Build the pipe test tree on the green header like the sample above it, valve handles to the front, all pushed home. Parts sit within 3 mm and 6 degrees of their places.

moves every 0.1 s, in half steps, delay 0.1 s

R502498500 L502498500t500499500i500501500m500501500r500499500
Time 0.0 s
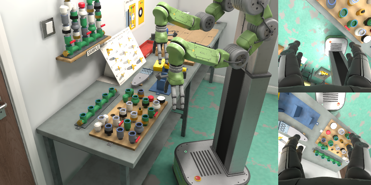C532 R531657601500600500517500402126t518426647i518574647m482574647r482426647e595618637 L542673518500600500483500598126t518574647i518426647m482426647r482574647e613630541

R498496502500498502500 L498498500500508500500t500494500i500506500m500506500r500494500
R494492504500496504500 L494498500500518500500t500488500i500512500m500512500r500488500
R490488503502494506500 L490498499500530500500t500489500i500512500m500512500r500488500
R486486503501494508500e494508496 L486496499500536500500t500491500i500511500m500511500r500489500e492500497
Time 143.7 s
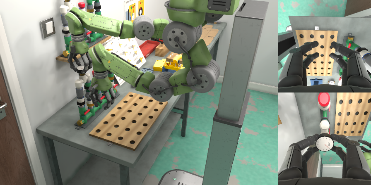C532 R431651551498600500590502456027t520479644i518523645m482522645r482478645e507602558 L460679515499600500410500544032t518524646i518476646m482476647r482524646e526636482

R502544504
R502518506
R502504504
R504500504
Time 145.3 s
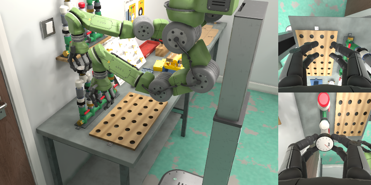C532 R431651552500600500590500456033t520476645i518526645m482525646r482475645e507601558 L459679515500600500410500544032t518524646i518476646m482476647r482524646e526636482

R504470502t500497500
R508446505t500499500
R519434511
R546454532t499499500m500502500r500498500
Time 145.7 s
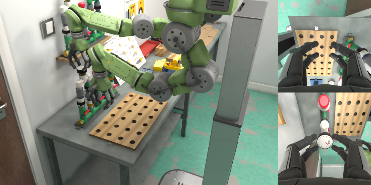C532 R431644552500600500590500456039t520473645i518528645m482528646r482473645e508597559 L459679515500600500410500544032t518524646i518476646m482476647r482524646e526636482

R574490552t499498501i500502501m500502501r500498501
R590526563t499497501m500502501r500497501e574540532 Le498502502
R590542563t499497501i500502501m500502501
R590550563
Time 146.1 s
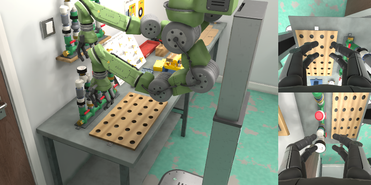C532 R445643562499600500590501456042t519471646i518530646m482530646r482470646e522604564 L459679515500600500410500544032t518524646i518476646m482476647r482524646e526636482

R588552563
R588552561i500501500
R588552561
R588552561
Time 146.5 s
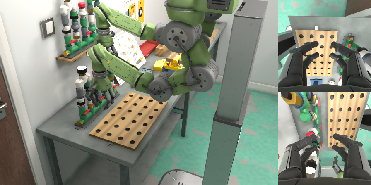C532 R462653575499600500590501456044t518470646i518530646m482531647r482469646e539614569 L459679515500600500410500544032t518524646i518476646m482476647r482524646e526636482

R588552563e573546516
R588552563
R588552563
R588550561
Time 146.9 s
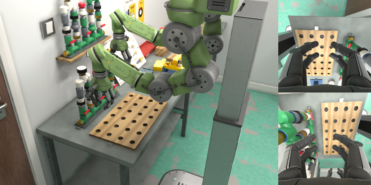C532 R480664588499600500590501456045t518470646i518531646m482531647r482469646e555623572 L459679515500600500410500544032t518524646i518476646m482476647r482524646e526637482

R588552559
R578548554
R567544547
R546534532
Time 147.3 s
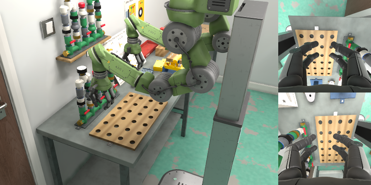C532 R496674599499600500590501456045t518470646i518531646m482531647r482469646e567629571 L459679515500600500410500544032t518524646i518476646m482476647r482524646e526637482

R529524520
R513516509
R508508503
Re492526503
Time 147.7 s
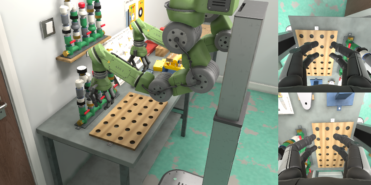C532 R502679603500600500590500456045t518470646i518531646m482531647r482469646e570631571 L459679515500600500410500544032t518524646i518476646m482476647r482524646e526637482

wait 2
Re492518503
Re492518503
Re492518503
R500500498
R498500496
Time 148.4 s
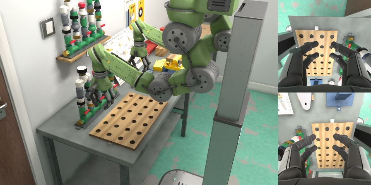C532 R502679603500600500590500456045t518470646i518531646m482531647r482469646e570632571 L459679515500600500410500544032t518524646i518476646m482476647r482524646e526637482

hold
hold
hold
hold
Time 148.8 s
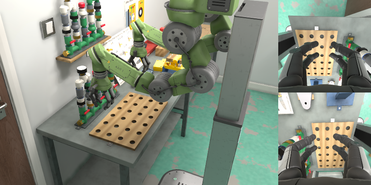C532 R501679603500600500590500456045t518470646i518531646m482531647r482469646e570632571 L459679515500600500410500544032t518524646i518476646m482476647r482524646e526637482

hold
hold
hold
hold
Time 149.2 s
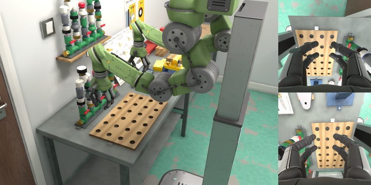C532 R501679603500600500590500456045t518470646i518531646m482531647r482469646e570632571 L459679515500600500410500544032t518524646i518476646m482476647r482524646e526637482

hold
hold
hold
hold
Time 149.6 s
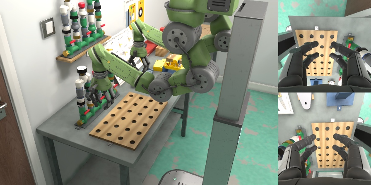C532 R501679603500600500590500456045t518470646i518531646m482531647r482469646e570632571 L459679515500600500410500544032t518524646i518476646m482476647r482524646e526637482

done
